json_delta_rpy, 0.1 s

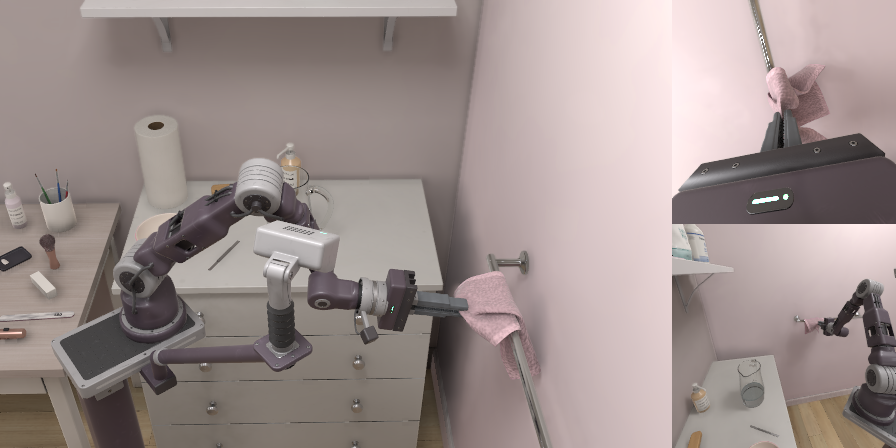R 531 -411 260, 79 -59 -17, -14 10 -98, 4. Camera -251 -1019 1211, 49 61 -62, 78 -62 1

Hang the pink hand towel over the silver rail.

{"arm": {"position": {"x": 5.0, "y": -3.6, "z": -12.4}, "rotation": {"roll": 0.0, "pitch": -0.1, "yaw": 0.1}, "grip": 0.00}}
